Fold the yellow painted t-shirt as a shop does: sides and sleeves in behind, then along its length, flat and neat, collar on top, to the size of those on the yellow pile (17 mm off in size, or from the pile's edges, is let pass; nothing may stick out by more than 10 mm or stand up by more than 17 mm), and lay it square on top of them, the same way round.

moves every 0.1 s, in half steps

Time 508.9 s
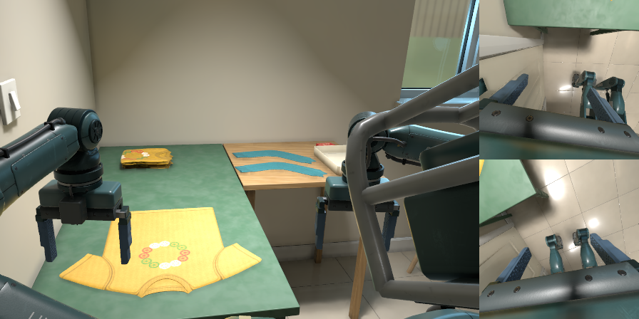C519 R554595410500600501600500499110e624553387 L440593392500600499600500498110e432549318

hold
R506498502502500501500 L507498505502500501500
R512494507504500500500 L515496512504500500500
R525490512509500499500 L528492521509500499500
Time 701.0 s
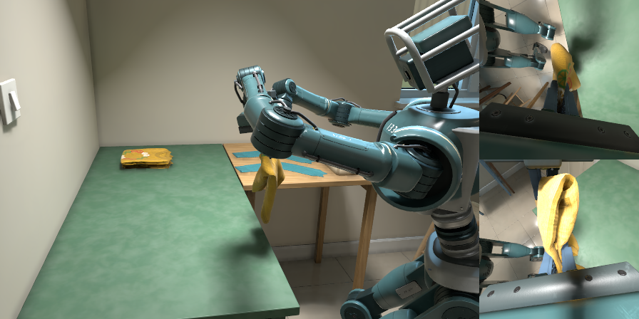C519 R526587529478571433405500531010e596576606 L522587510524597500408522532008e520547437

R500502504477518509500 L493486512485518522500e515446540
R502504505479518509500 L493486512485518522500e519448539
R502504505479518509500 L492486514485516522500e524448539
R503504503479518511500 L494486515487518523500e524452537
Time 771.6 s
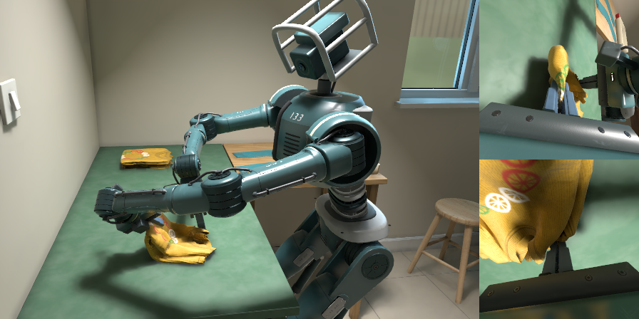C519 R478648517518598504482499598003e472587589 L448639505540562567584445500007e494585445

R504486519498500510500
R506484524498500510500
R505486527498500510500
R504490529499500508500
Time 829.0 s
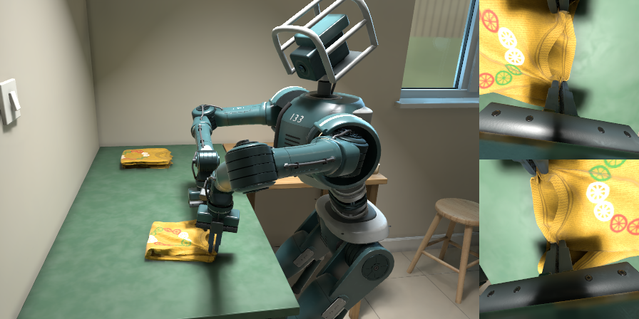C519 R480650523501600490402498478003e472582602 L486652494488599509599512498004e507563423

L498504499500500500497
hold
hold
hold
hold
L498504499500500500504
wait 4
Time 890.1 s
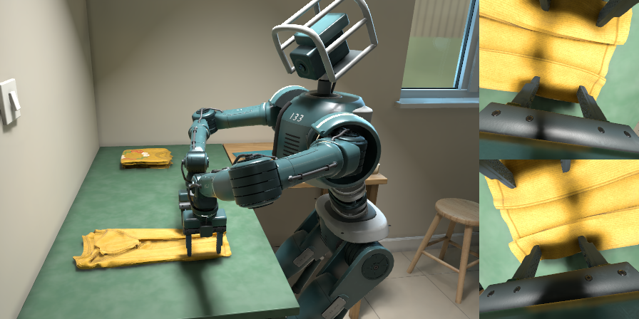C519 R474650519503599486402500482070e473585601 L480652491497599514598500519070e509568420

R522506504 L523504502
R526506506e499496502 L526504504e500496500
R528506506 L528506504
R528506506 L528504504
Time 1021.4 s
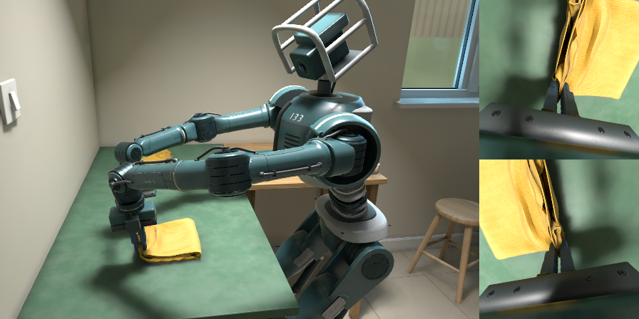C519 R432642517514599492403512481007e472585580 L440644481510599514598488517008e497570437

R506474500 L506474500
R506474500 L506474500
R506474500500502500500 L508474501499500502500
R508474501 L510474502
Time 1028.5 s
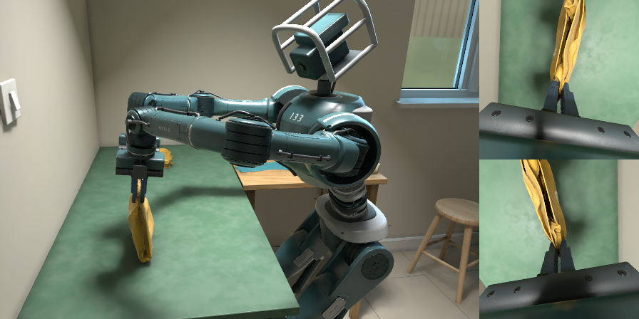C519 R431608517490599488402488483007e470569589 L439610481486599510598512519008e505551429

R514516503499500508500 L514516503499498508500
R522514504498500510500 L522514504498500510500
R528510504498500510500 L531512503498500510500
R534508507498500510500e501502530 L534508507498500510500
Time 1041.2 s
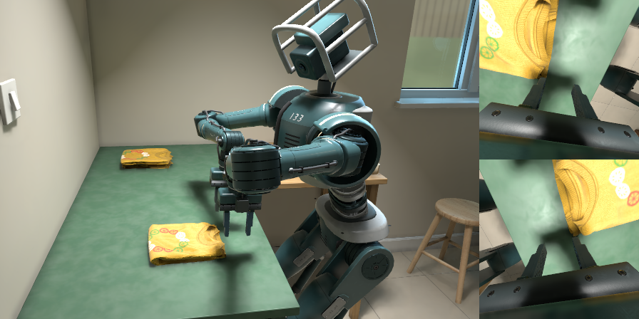C519 R494637529494600492402493482049e474588605 L502638493497600500598503519049e509562421

B498500500
B490500500
R500500500 B475500500
R502498501500500500500 B461500500
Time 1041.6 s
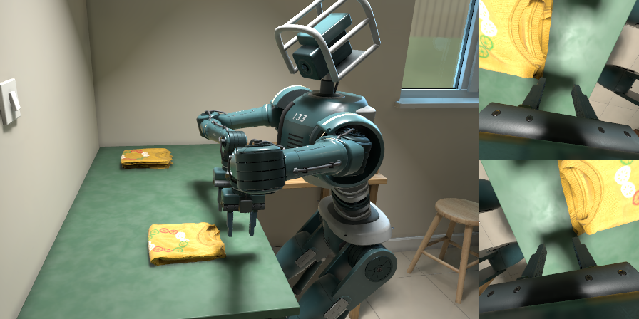C519 R499637530495600492402493482049e479588606 L507638493497600500598503519049e514562422

B456500500
B463500500
R498502499 B478500500
hold
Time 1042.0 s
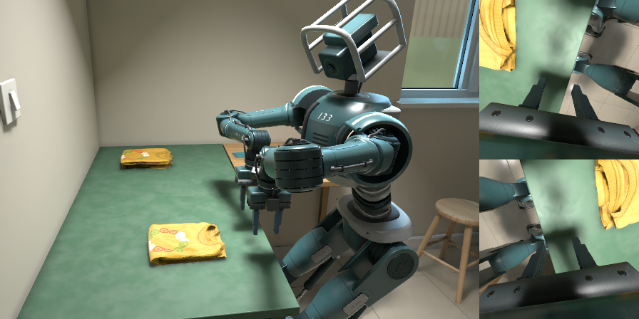C519 R515636532494600492402493482049e494588608 L523638496496600499598504519049e529562424

hold
hold
hold
hold
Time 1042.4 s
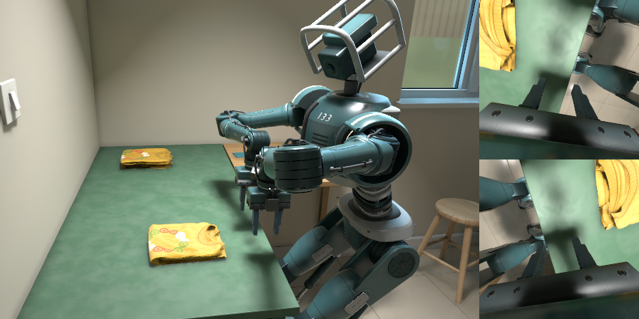C519 R514637532495600492402493482049e494588608 L522638496497600499598503519049e529562424

hold
R494500500499496504500 L494500500500502504500
R488500498496494509496 L488500498500506511496
R480500497494490515500 L480500497502510518500
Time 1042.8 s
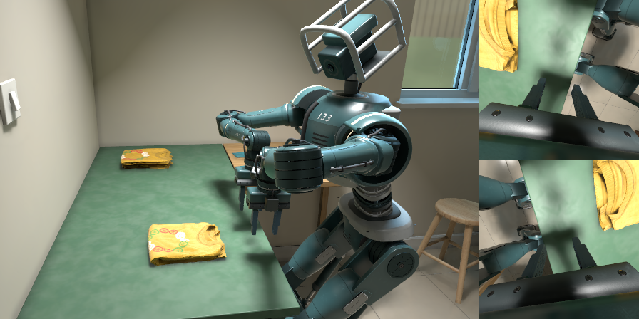C519 R513637532492599491403490480047e494588609 L521638495493600500598507517046e529562423

R474500496492486521494 L474500494502512522495
R468502494493484525500 L470502495501514526500
R466502493493484525497 L466502493499514530496
R464502495494484526500 L466502493499514530500
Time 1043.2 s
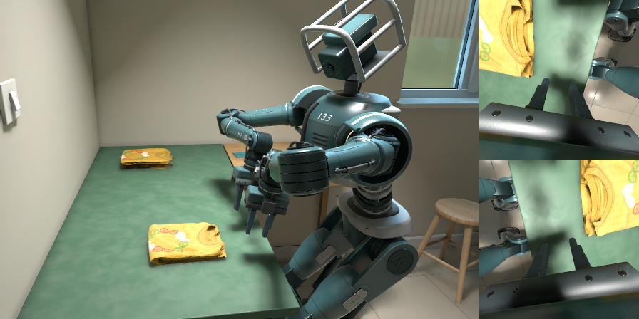C519 R506637531477596484409473470038e494587611 L514638494474597502596526507037e531563421

R465502495494484526497 L467504496499512525500
R468502494495486524500 L469504497498512523500
R468502494497488520500 L468504494498510523495
R470504495497490518500 L470504495498508521500
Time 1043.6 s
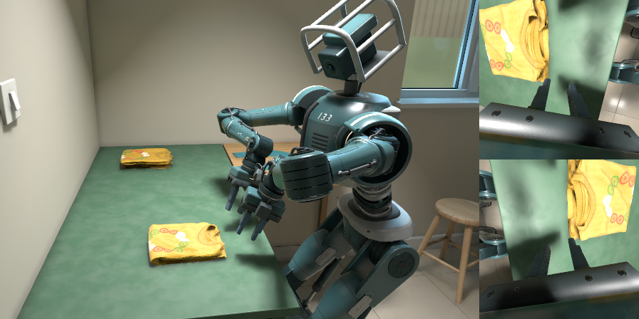C519 R499637530463590477418456462035e495586613 L507639493457590504590543498032e532565420

R470504495498490516496 L472506496497508518500
R472506496498492512500 L472506496499506515500
R472506496498494510500 L474506496498504510500e499504502
R472506496499496508500 L475506497499504508500e499502502
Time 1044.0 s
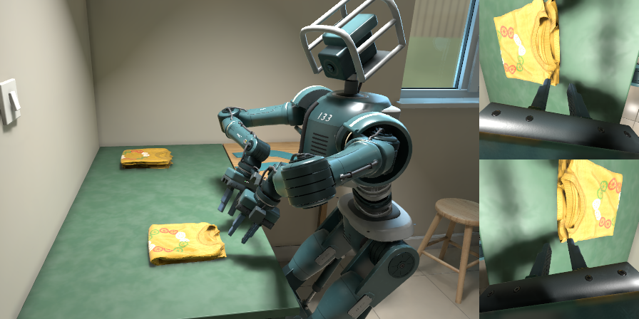C519 R493638528455585473426448458031e495586615 L501640492448585505585552493032e533567419

R472506496500498506500 L475506497500504506497e500498500
R474508494 L477510498
R475512493 L479514498
R478518490 L478516500
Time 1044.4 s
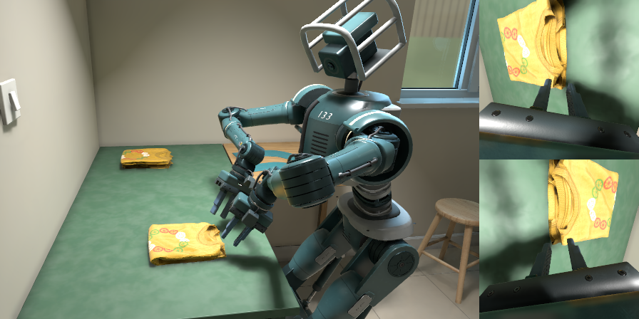C519 R487640527453584473427446458031e496586615 L496643492446584505584554492029e532567420

R481520488 L480518501
R483522489 L482518502
R485522490 L487518501
R488518491 L489514502
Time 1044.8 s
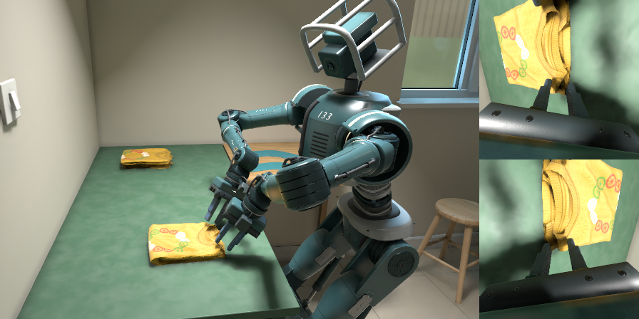C519 R483645525453584473427446458031e495589613 L493646492446584505584554492029e531569421

R492510493 L493510502
R493504495 L493504502
R493500495 L491502501
R493500495 L489500500
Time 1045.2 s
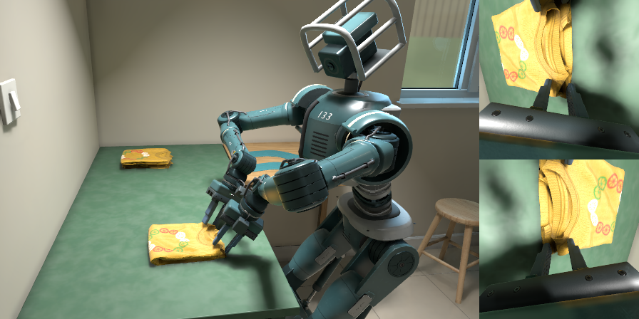C519 R481646523453584473427446458031e495589612 L491648492446584505584554492029e530570422

R493498495 L491500501
R493498495 L491500501
R493498497 L491500501
R496500499
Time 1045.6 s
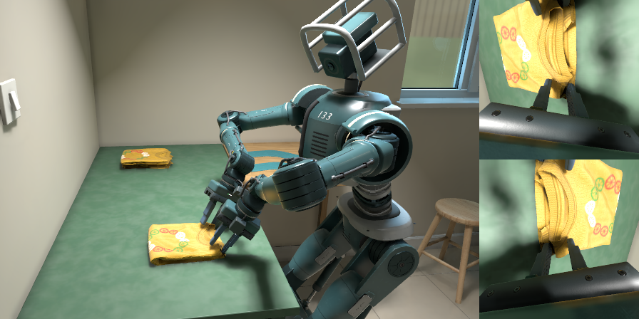C519 R480646522453584473427446458031e495589611 L489648492446584505584554492029e530570422

hold
L500500500
hold
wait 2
L498500499
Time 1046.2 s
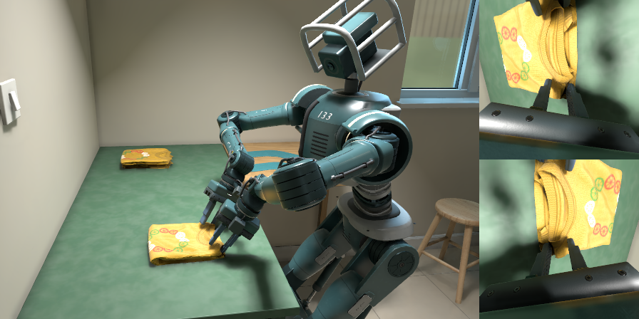C519 R480646522453584472427446458031e495589611 L489648492446584505584554492029e530570422

hold
hold
hold
R496500499 L498498499
R494500498 L497496501
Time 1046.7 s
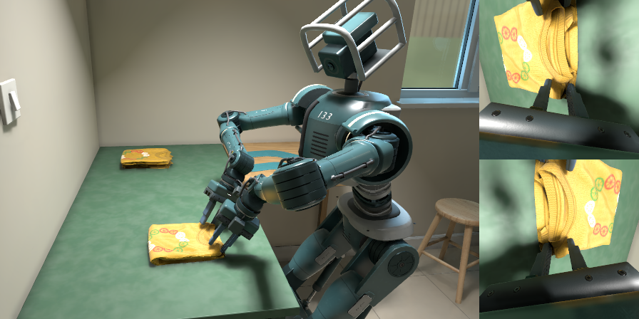C519 R480646522453584473427446458031e495589611 L488648492446584505584554492029e530570422

R494500498 L496494500
R494498498 L496496500
R495498496 L494498500
R495498496 L493498502
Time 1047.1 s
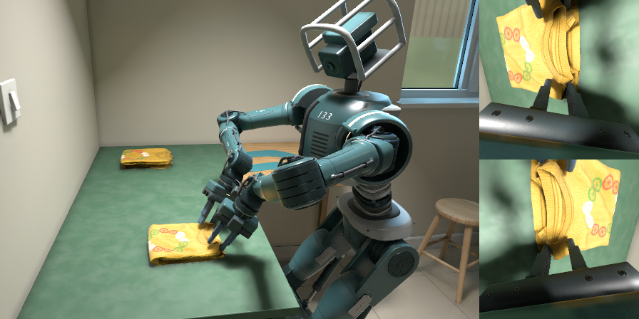C519 R479646522453584472427446458031e495589611 L487647492446584505584554492029e530569422

R494496498 L493498502
R496496499 L494498500
R498498499
hold
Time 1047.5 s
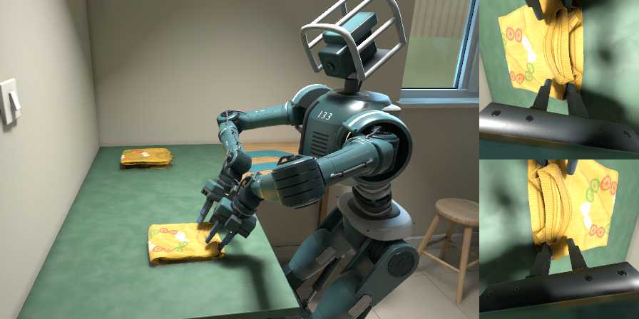C519 R478645521453584472427446458031e495588610 L486646492446584505584554492029e529569422

L499500502
hold
R500500500
hold
R500500500500500500495 L502500501500500500497
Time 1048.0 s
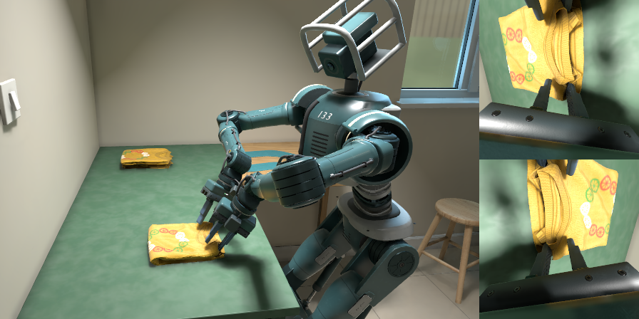C519 R478645521453584473427446458031e495588610 L486646493446584505584554492029e529569423

R502500501 L503500499
R504500501500500500495 L503502499500500500497
L503502499
R501502503500500500497 L504502500500500500496
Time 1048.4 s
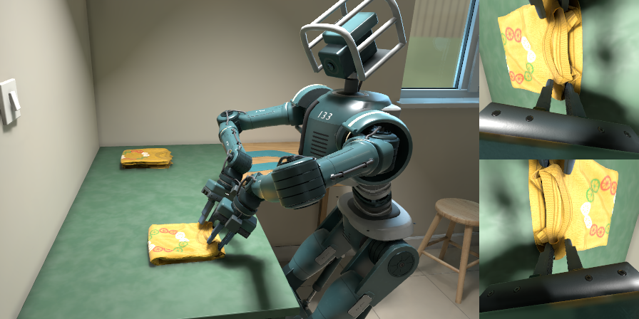C519 R478645521453584472427446458022e495588611 L486647492446584505584554492023e529569422

R501504503
R504504501500500500496 L503502499500498500495
R504502501 L503504499
R502502501500500500497 L504504501500500500497
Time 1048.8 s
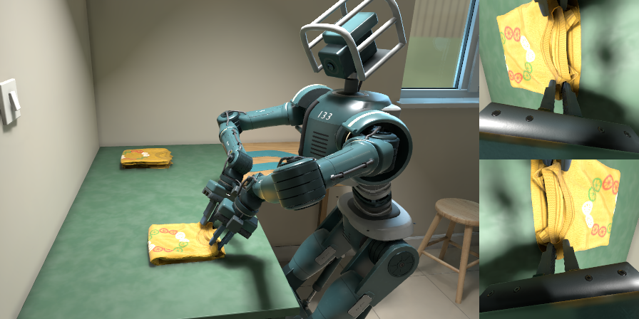C519 R479646522453584472427446458015e495589611 L487647492446584505584554492014e529570422

R502502501500500500495
R504502501500500500496 L503502499500500500496
R505502504500500500497 L505504498
R503504503500500500497 L505504498500500500497
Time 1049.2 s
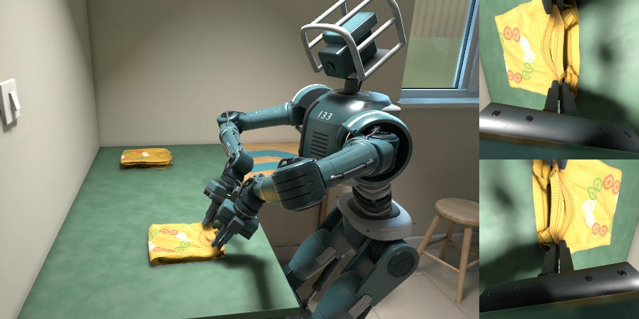C519 R479646522453584472427446458005e495589611 L488648492446584505583555492005e530570422

L504502500
R502502501
hold
R502500501500500500497
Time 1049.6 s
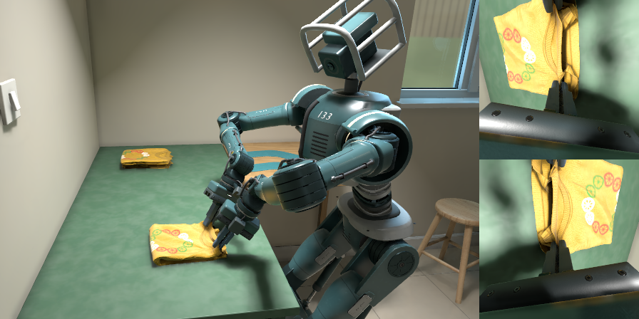C519 R480647523453584472427446458003e495589612 L488648492446584505583555492004e530570422

R500500500 L500502500500500500504
hold
R500500500500500500504
hold
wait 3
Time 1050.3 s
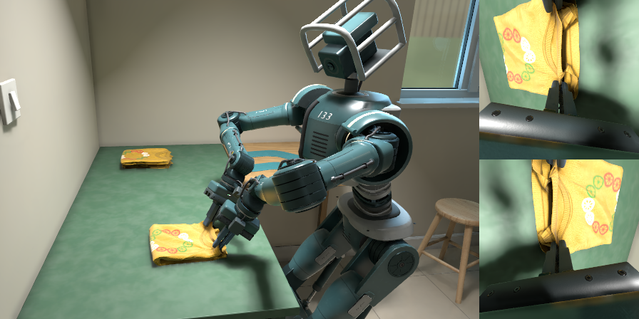C519 R480647523453584472427446458003e495590612 L488648492445584505583555492004e530571422

R500496500 L502494501
R502490501500504500500 L503490499500498500500
R504484501 L504486500500496500500
R504482500500504500500 L504484500501494498500
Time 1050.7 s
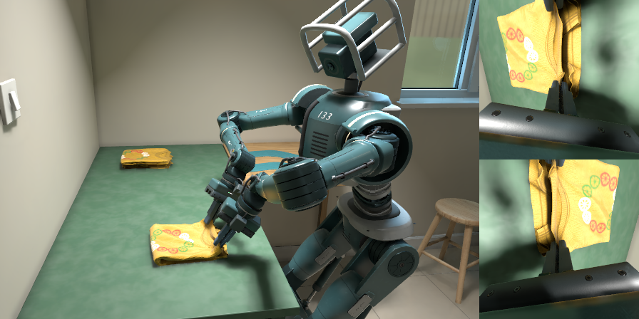C519 R480644523453584473427446459003e495589611 L489646492445584504584555494004e530570422

R504482501500506500500 L504484500500494500500
R504484501500506500500 L504484500500494500500
R504486501500506500500 L504484501
R504488501 L502488501500496500500
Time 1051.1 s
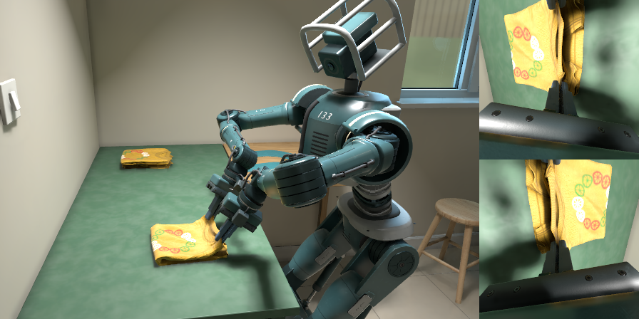C519 R481641523452584475425446462003e495588611 L490642492446584503584555497004e530568422

R502492501 L502494501
L500498500
hold
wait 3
R504498501500502500500 L503498499
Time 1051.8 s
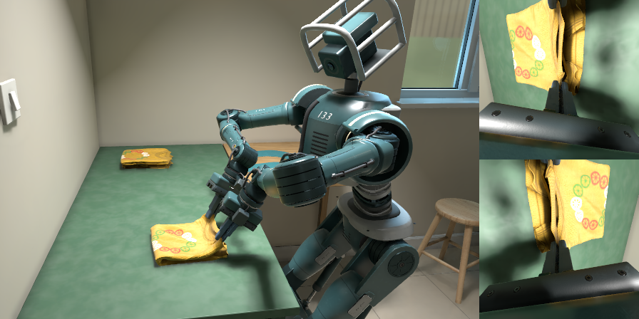C519 R481640523452584475425446462003e494587610 L490642492445584502584555498004e530568422

R509498504 L506496500
R514496503500502500500 L508496501
R514496503 L510496502500498500500
R514494503502502501500 L510496502
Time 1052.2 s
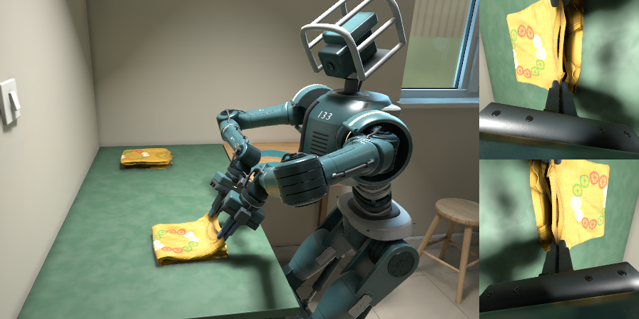C519 R484639524451584476424446463003e494587610 L492641492445584502584555498004e530568422

R514494503500504500500 L509496504
R514494503 L509494504
R514496503500502500500 L510494502500498500500
R514496503 L508496501
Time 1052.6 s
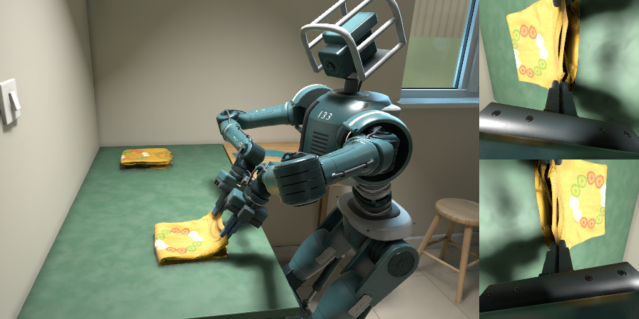C519 R487638524451584477424445465003e494588610 L494640493445584501584555499004e530568422

R512498502 L506498500
hold
hold
L500500500
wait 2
R503504499500502500500 L502504501
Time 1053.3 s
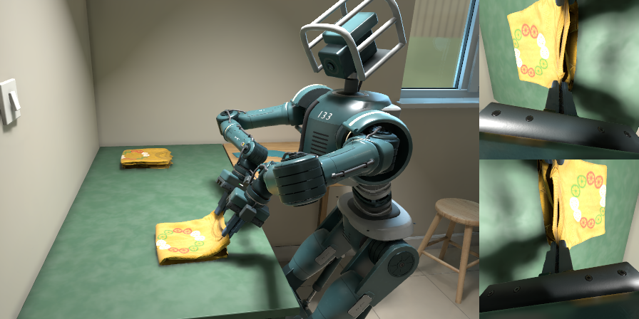C519 R488638525451584477424446465003e494588610 L494640493445584501584555499004e530568422

R504508500 L504508501
R506512502 L506514500
R507514503 L508516501e495508507
R507516503 L508516501500498500500e493508506
